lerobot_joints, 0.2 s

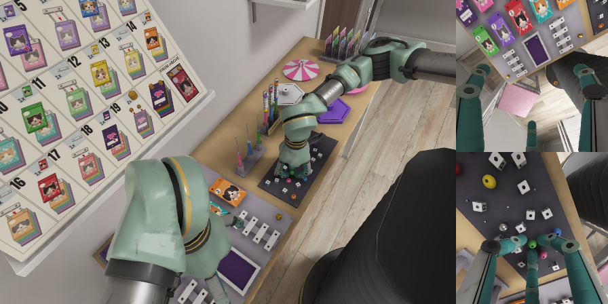R joints 70 29 -91 105 -141 102 105, 452 -108 15, 0 0 -100, -50 87 0, 21, tips 0 -19 147, 16 9 146, -16 9 146. L joints 109 55 -96 118 -114 114 -66, 420 270 257, 0 0 -100, 0 -100 0, 142, tips 0 82 147, 71 -41 147, -71 -41 147. Torso joints 343. Camera 282 303 699, 45 -42 -79, -79 -59 -14
{"right_j1.pos": 70.4, "right_j2.pos": 29.4, "right_j3.pos": -90.5, "right_j4.pos": 104.6, "right_j5.pos": -141.3, "right_j6.pos": 101.9, "right_j7.pos": 104.8, "right_grip.pos": 15, "right_thumb_x.pos": 0.0, "right_thumb_y.pos": -18.6, "right_thumb_z.pos": 146.5, "right_index_x.pos": 15.9, "right_index_y.pos": 8.9, "right_index_z.pos": 146.3, "right_middle_x.pos": -15.6, "right_middle_y.pos": 9.4, "right_middle_z.pos": 146.4, "left_j1.pos": 108.5, "left_j2.pos": 55.5, "left_j3.pos": -95.9, "left_j4.pos": 117.9, "left_j5.pos": -114.3, "left_j6.pos": 114.4, "left_j7.pos": -65.5, "left_grip.pos": 100, "left_thumb_x.pos": 0.0, "left_thumb_y.pos": 82.0, "left_thumb_z.pos": 146.6, "left_index_x.pos": 71.1, "left_index_y.pos": -41.0, "left_index_z.pos": 146.5, "left_middle_x.pos": -71.1, "left_middle_y.pos": -41.0, "left_middle_z.pos": 146.5, "t1.pos": 343.0}

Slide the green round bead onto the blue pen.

{"right_j1.pos": 70.4, "right_j2.pos": 29.4, "right_j3.pos": -90.5, "right_j4.pos": 104.6, "right_j5.pos": -141.3, "right_j6.pos": 101.9, "right_j7.pos": 104.8, "right_grip.pos": 8, "right_thumb_x.pos": 0.0, "right_thumb_y.pos": -14.2, "right_thumb_z.pos": 146.5, "right_index_x.pos": 12.4, "right_index_y.pos": 7.4, "right_index_z.pos": 146.3, "right_middle_x.pos": -12.1, "right_middle_y.pos": 7.4, "right_middle_z.pos": 146.3, "left_j1.pos": 108.5, "left_j2.pos": 55.5, "left_j3.pos": -95.9, "left_j4.pos": 117.9, "left_j5.pos": -114.3, "left_j6.pos": 114.4, "left_j7.pos": -65.5, "left_grip.pos": 100, "left_thumb_x.pos": 0.0, "left_thumb_y.pos": 82.0, "left_thumb_z.pos": 146.6, "left_index_x.pos": 71.1, "left_index_y.pos": -41.0, "left_index_z.pos": 146.5, "left_middle_x.pos": -71.1, "left_middle_y.pos": -41.0, "left_middle_z.pos": 146.5, "t1.pos": 343.0}
